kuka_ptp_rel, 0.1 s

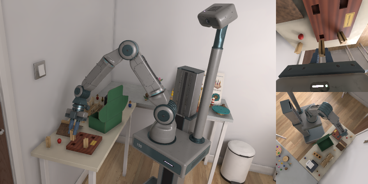R joints 65 32 13 112 35 36 -107, 421 -343 100, 42 19 -89, -41 91 0, 19. Torso joints 483. Base. Camera 953 546 758, -71 -60 -37, -67 74 9

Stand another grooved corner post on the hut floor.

PTP_REL {A1 -0.02, A2 0.60, A3 0.05, A4 -0.36, A5 -0.51, A6 0.13, A7 -0.82}
GRIP(0.0)
